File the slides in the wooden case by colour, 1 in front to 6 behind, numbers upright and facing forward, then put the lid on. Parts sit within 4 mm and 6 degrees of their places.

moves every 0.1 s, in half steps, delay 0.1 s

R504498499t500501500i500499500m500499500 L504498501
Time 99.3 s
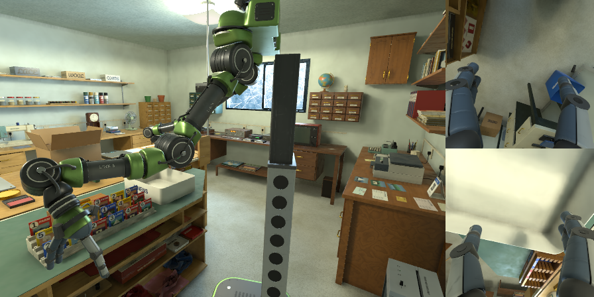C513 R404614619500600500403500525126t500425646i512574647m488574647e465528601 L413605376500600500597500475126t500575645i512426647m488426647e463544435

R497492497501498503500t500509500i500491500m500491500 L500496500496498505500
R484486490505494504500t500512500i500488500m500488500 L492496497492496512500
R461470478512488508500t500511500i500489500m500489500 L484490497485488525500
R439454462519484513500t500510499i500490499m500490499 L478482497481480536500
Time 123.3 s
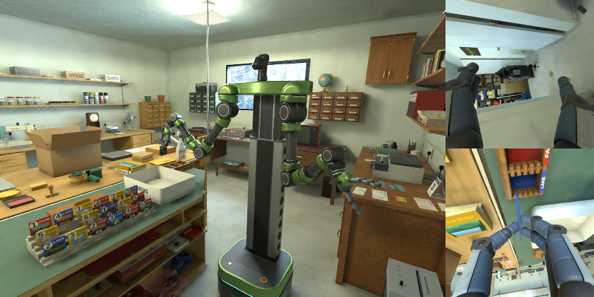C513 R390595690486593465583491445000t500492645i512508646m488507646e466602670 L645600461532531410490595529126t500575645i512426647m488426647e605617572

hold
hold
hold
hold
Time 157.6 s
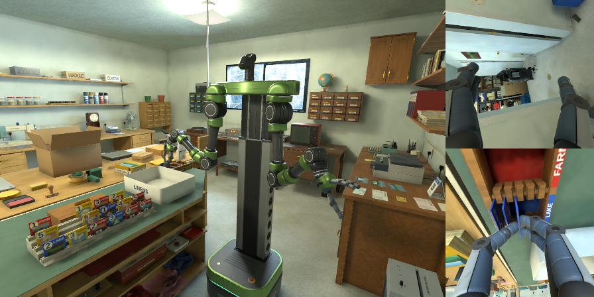C513 R396627686490596475583494444000t500491645i512507646m488507646e479616652 L623600461532531410490595529126t500575645i512426647m488426647e584617571

hold
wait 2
R502498501t500504498i500496498m500497499
R502496501t500501500i500499500m500499500
Rt500498500i500502500m500502500
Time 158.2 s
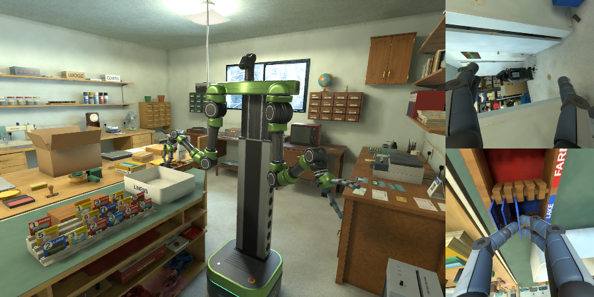C513 R396627686490596475583494444000t500491645i512507647m488508647e479616651 L623600461532531410490595529126t500575645i512426647m488426647e584617571

R500492500t500499500i500501500m500501500
R500480500t500499500i500502500m500502500
R499462497t500498500i500503500m500503500
R493444477t500494500i500506500m500505500
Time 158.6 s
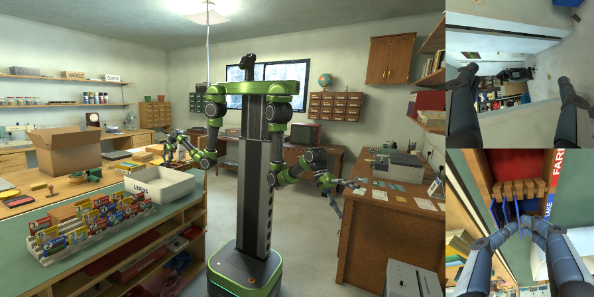C513 R396625686490596475583494444003t500489645i512509647m488510647e477616652 L623600461532531410490595529126t500575645i512426647m488426647e584617571

R483434450t500495500
R473448417t500497500
R464470393m500502500
R461490379
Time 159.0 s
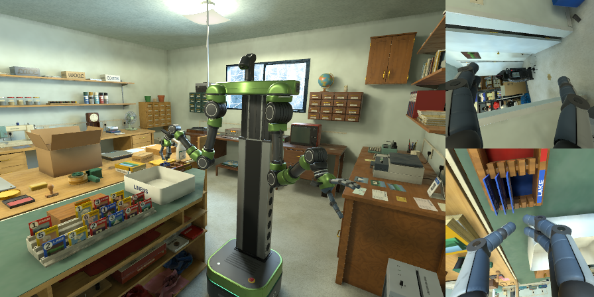C513 R392616674490596475583494444012t500485645i512514647m488514647e473615652 L623600461532531410490595529126t500575645i512426647m488426647e584617571

R458496374497500501500
R458496374
R459496376
R459496376
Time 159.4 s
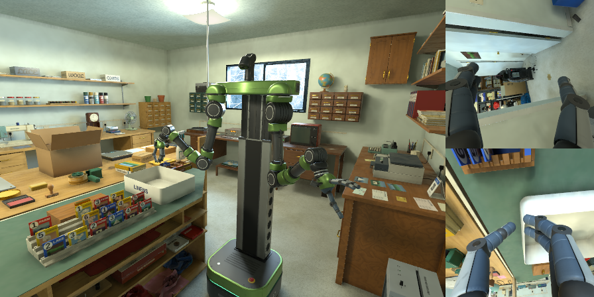C513 R384615652490596475583494444013t500485645i512514647m488514647e470615647 L623600461532531410490595529126t500575645i512426647m488426647e584617571

R459496376
R459496376497500501500
R459496376
R459496376
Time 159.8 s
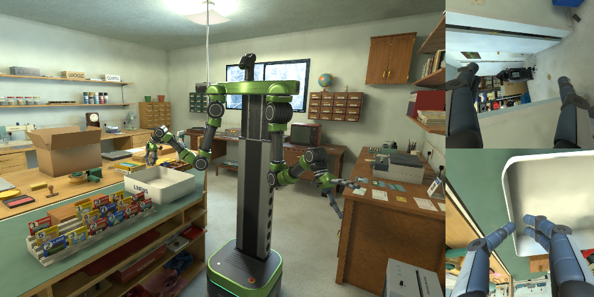C513 R377615630490596474583494444013t500485645i512514647m488514647e465613641 L623600460532531410490595529126t500575645i512426647m488426647e584617571

R459494376497500501500
R459494376
R459496376
R458496376
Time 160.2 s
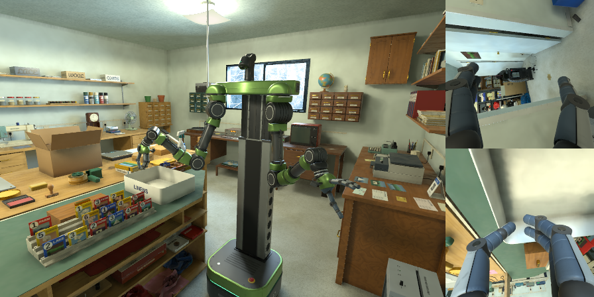C513 R370614608490596474583494444013t500485645i512514647m488514647e457610634 L623600461532531410490595529126t500575645i512426647m488426647e584617571

R459496376497500501500
R459494376
R461494377
R464494376
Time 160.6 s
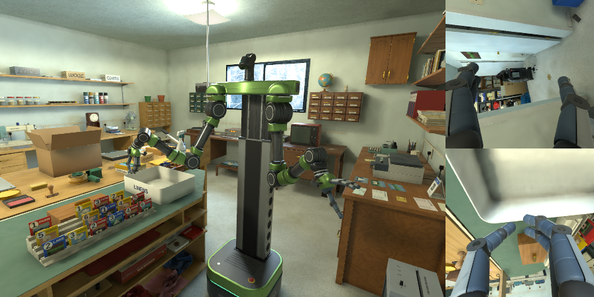C513 R363614586489596473583493444013t500485645i512514647m488514647e449605624 L623600461532531410490595529126t500575645i512426647m488426647e584617571

R466496375497502501500
R469496373
R471494374
R473494373497500501500
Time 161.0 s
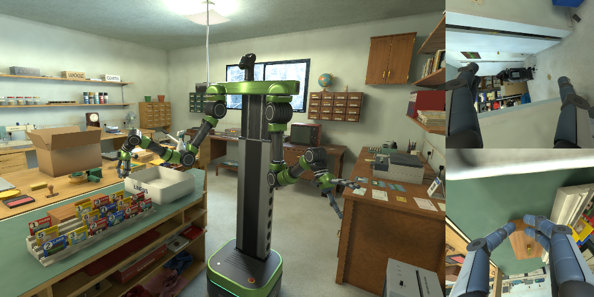C513 R357613564489596472582493443013t500485645i512514647m488514647e442597612 L623600460532531410490595529126t500575645i512426647m488426647e584617571

R478494372
R484494372
R489492370496500501500
R497492370
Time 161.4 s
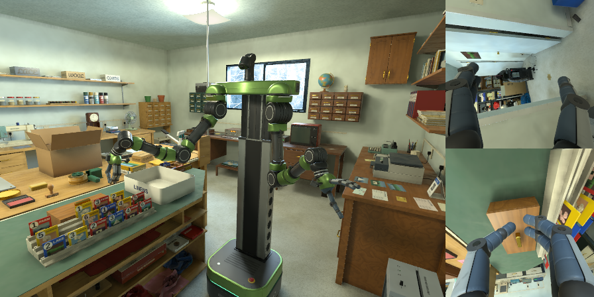C513 R353613541489595472582493443013t500485645i512514647m488514647e437586599 L623600460532531410490595529126t500575645i512426647m488426647e584617571

R506494371
R520494374
R533492376497500501500
R556492386
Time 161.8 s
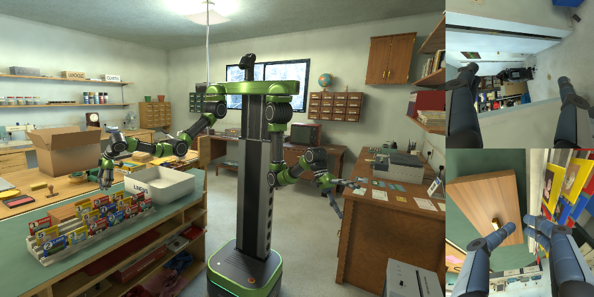C513 R356612518489595471582492443013t500485645i512514647m488514647e435573586 L623600460532531410490595529126t500575645i512426647m488426647e584617571

R575492397
R590492408497500501500
R597494414
R596508421497500501500
